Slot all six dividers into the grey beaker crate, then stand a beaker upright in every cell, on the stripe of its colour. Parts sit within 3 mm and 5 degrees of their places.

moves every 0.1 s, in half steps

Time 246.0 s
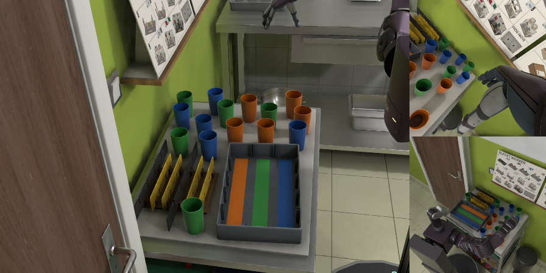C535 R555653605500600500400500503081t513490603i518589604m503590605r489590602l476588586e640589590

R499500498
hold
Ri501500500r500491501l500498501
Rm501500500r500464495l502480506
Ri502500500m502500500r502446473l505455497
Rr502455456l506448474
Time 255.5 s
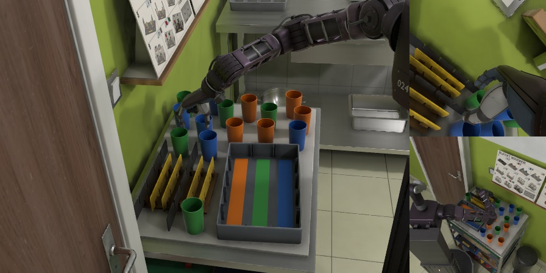C535 R485690528497600500403497523055t513505605i520571605m505574605r492534556l482533550e561645563

R420554456503500507500t500512500i500488500m500488500
R419554459502500508500t500510500i500489500m500488500
R419556459502500508500t500510500i500495500m500489500
R420556460502498508500t500505500i500495500m500495500
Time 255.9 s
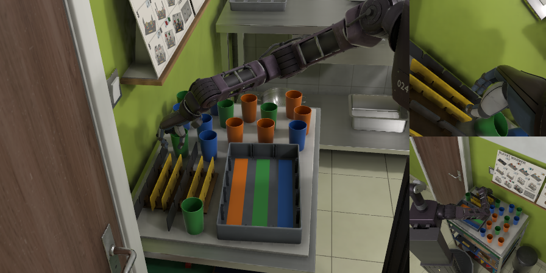C535 R466703519493600501403493522024t513520605i520556605m505557606r492534556l482533550e552656545

R422554461502498508500t500504500i500498500m500496500
R427550466502500508500t500502499i500497499m500498499
R445538473t501512497i499494498m500493498r500500498l500500499
R467524482502500504500t500504499i500498499m500498499r500500499l501500500
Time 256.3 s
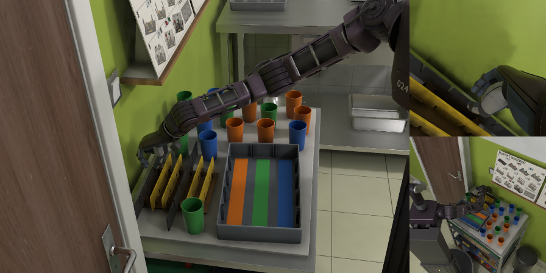C535 R451713512490599502403489521015t513525604i520552605m505553605r492534555l482533550e542656525

R486510493t501509497i499496499m500496498r500500498l500500499
Rt499496501i501503501m500503501r500500501l500500501
R503500501
Rt499494502
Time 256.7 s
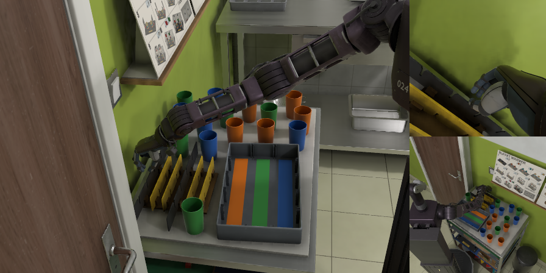C535 R449714511489599503403488521012t513528603i520552605m505552605r492533555l482533550e540655521

hold
R504508500t500503500i500496500m500496500
R505524502501502502500t500504500
R505534502t500504500i500496500m500495500
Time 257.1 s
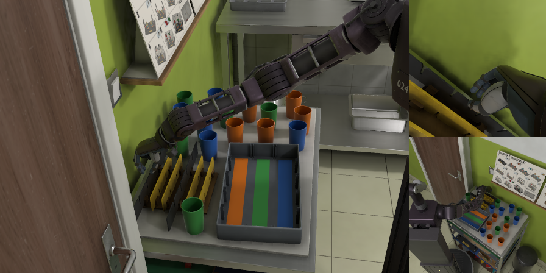C535 R449716511488599503403488521010t512528604i520550605m505551605r492534556l482533550e540656520

R504528498t500503500i500496500m500495500
R504514498t500498500i500496500m500495500
R502504499i500495500m500495500
R503502501i500495500m500495500
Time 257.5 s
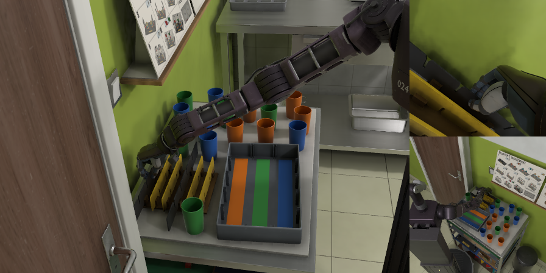C535 R449720511488599503403488522006t512527604i520546605m505545605r492534556l482533550e539656517

R502500499t501503499i499499499m500499499
Rt502516495i498495497m499495496r500500498l500500499
Rt500504500i500498500m500499500r500501500l501500500
Rt501506499i500498500m500497500
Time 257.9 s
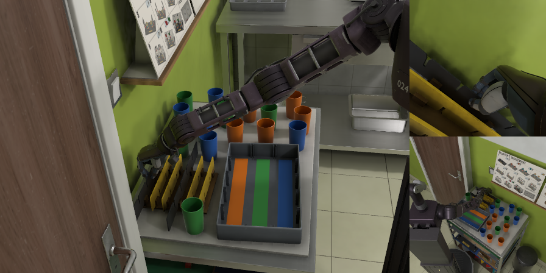C535 R449721511488599503403488522000t513530604i519542604m505542604r492534555l482533550e539656517

Rt502518492i498492496m500491495r500500499l500501498
Rt505531483i496485492m499485490r500500497l500500498
Rt505532481i496485492m498485490
Rt505533481i496485492m497484490r500500498l501500498
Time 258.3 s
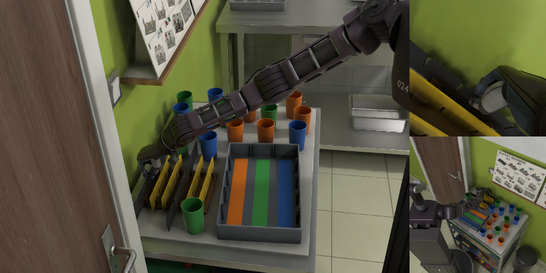C535 R449721511488599503403488522000t513532603i518541604m505541604r492534553l482533548e539656517

Rt505532482i496484492r500500498
Rt505531482i496484491m498483489r500500498l501500498
Rr500500498l500500498
R504496500
Rr500500498l500500498
